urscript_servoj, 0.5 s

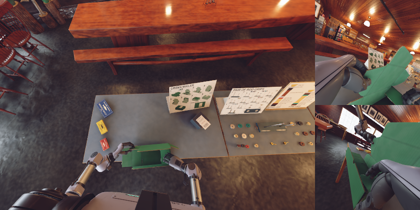R joints -34 1 92 63 -61 -98, 110 -100 870, -5 31 -95, 40 88 26, 76, tips 14 1 125, 25 92 126, 5 92 126, -15 96 121, -38 92 108. L joints -34 24 80 137 -56 -73, 171 190 970, 11 -90 -42, -97 0 -25, 0, tips 16 -49 121, 22 -63 124, 5 -61 125, -12 -58 121, -31 -60 109. Torso joints 742. Base. Head 8 68. Camera 216 8 1829, 36 5 -93, 14 -99 0
servoj([-0.5901, 0.0134, 1.6067, 1.1020, -1.0603, -1.7069]) # right
rq_move(53) # right
set_thumb([0.014, 0.001, 0.125]) # right
set_index([0.025, 0.092, 0.126]) # right
set_middle([0.005, 0.092, 0.126]) # right
set_ring([-0.015, 0.096, 0.121]) # right
set_little([-0.038, 0.092, 0.108]) # right
servoj([-0.6021, 0.4170, 1.3974, 2.3917, -0.9733, -1.2764]) # left
rq_move(255) # left
set_thumb([0.016, -0.049, 0.121]) # left
set_index([0.022, -0.063, 0.124]) # left
set_middle([0.005, -0.061, 0.125]) # left
set_ring([-0.012, -0.058, 0.121]) # left
set_little([-0.031, -0.060, 0.109]) # left
set_torso([0.742])
set_base([0.000, 0.000, 0.0000])
set_head([0.1399, 1.1940])

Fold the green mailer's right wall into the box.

servoj([-0.5762, 0.0010, 1.6124, 1.0350, -1.0978, -1.7210]) # right
set_thumb([0.015, 0.001, 0.124]) # right
set_index([0.024, 0.092, 0.126]) # right
set_ring([-0.015, 0.090, 0.122]) # right
set_little([-0.037, 0.092, 0.108]) # right
servoj([-0.6014, 0.4157, 1.3974, 2.3856, -0.9740, -1.2697]) # left
set_thumb([0.021, -0.078, 0.103]) # left
set_index([0.021, -0.047, 0.118]) # left
set_middle([0.005, -0.049, 0.120]) # left
set_ring([-0.012, -0.054, 0.120]) # left
set_little([-0.030, -0.061, 0.109]) # left
set_base([0.000, 0.000, -0.0001])
set_head([0.1374, 1.1940])
